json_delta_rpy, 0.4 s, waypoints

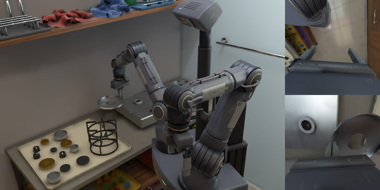R 178 -693 934, 0 0 -100, 92 40 0, 3. L 218 306 1169, 0 0 -100, 0 100 0, 110. Base. Camera 531 1015 1781, -25 -86 -44, -95 30 -5

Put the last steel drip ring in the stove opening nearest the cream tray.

{"right": {"position": {"x": -152.4, "y": 21.9, "z": 7.8}, "rotation": {"roll": 0.3, "pitch": 0.1, "yaw": -19.8}, "grip": 0.00}, "left": {"position": {"x": -0.4, "y": 0.0, "z": 0.1}, "rotation": {"roll": 0.0, "pitch": -0.1, "yaw": 0.0}}, "base": {"forward": 0.1, "left": 0.0, "turn_left": 0.0}}
